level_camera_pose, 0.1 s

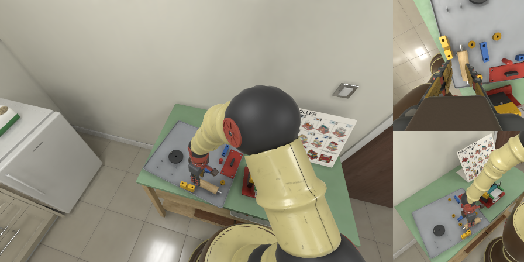R 14 848 369, 1 100 0, 58 0 81, 36. Base. Camera 974, 0 79 62, 100 0 0
R503712342501600500558500581036 B500500500

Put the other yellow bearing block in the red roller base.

R494715341500600500542500591036
